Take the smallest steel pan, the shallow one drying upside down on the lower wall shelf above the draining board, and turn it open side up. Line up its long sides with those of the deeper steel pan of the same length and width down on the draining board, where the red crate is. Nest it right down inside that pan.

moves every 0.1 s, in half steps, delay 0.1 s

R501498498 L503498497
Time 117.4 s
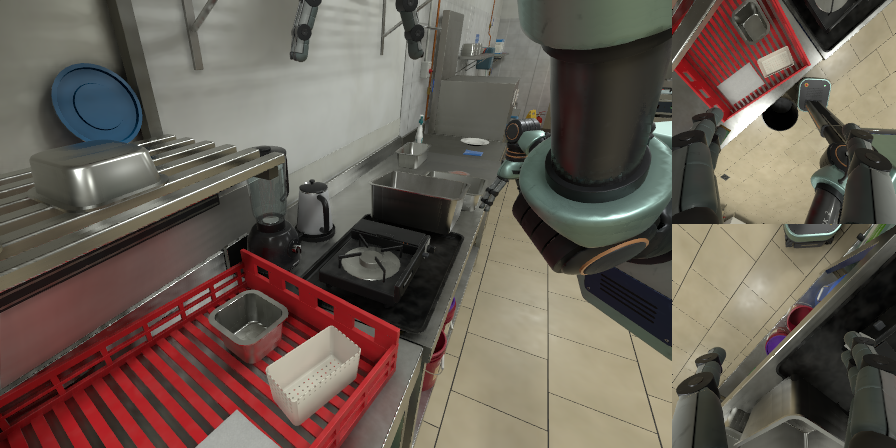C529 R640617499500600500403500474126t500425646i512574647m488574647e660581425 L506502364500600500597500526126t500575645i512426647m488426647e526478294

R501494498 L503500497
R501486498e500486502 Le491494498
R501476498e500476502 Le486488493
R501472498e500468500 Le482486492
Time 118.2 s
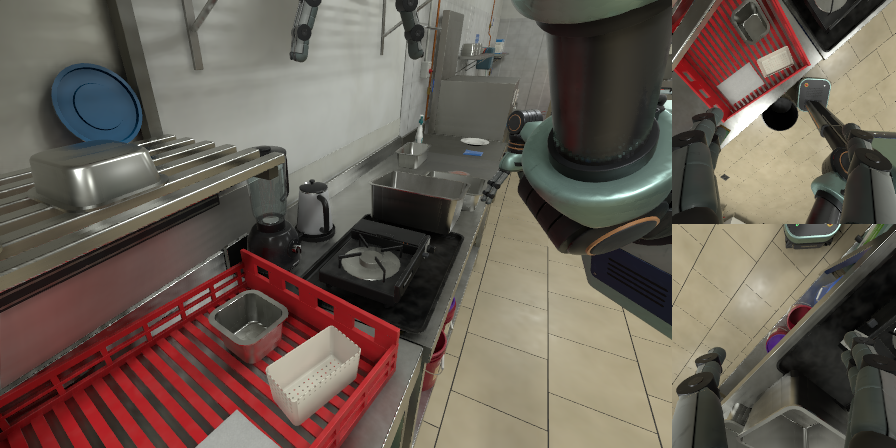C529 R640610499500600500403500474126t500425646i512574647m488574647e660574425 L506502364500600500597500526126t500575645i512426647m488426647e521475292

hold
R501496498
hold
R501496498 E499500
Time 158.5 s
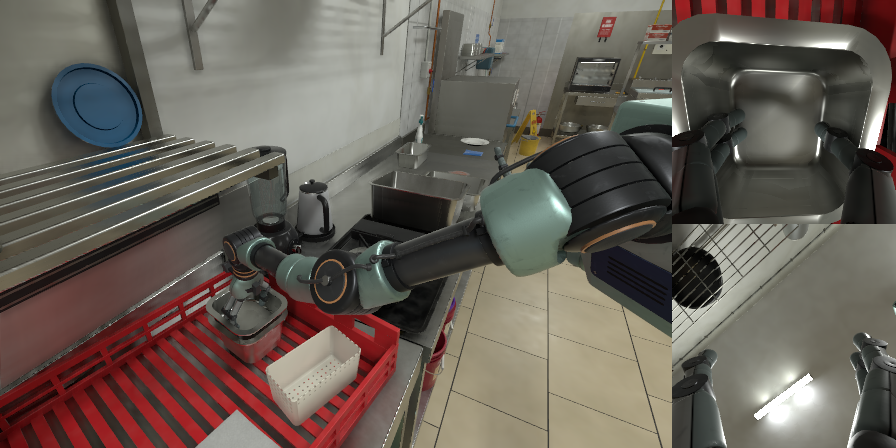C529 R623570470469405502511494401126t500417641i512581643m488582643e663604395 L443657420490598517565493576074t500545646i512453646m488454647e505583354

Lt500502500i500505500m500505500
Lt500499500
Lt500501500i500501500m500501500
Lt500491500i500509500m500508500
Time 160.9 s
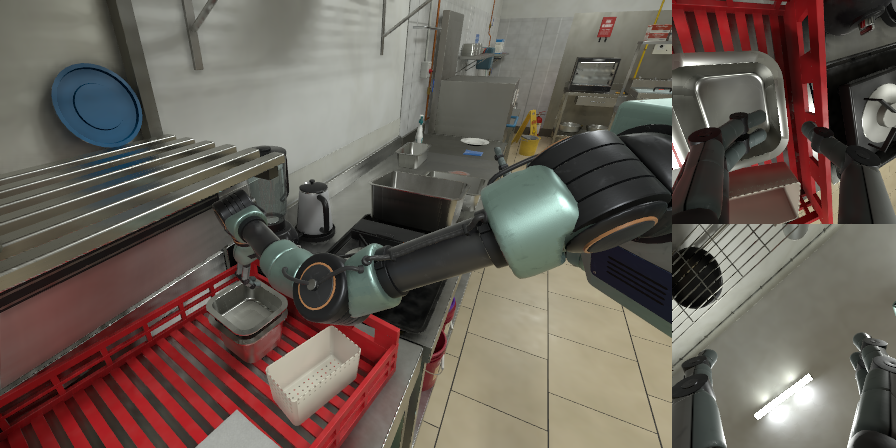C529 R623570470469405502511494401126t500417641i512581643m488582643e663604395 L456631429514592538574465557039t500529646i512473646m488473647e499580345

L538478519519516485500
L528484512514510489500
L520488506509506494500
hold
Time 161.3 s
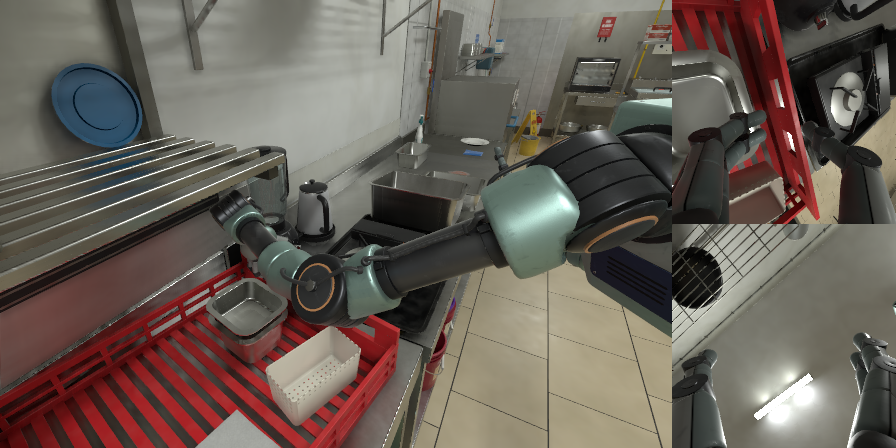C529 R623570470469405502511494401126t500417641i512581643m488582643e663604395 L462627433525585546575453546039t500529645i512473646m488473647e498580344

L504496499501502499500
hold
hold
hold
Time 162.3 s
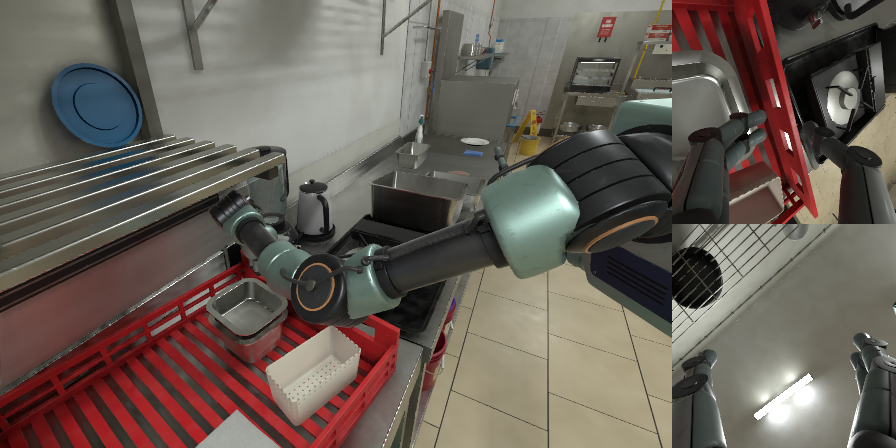C529 R623570470469405502511494401126t500417641i512581643m488582643e663604395 L463627433526585546575452545039t500529645i512473646m488473647e498580345

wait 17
L504498499
done
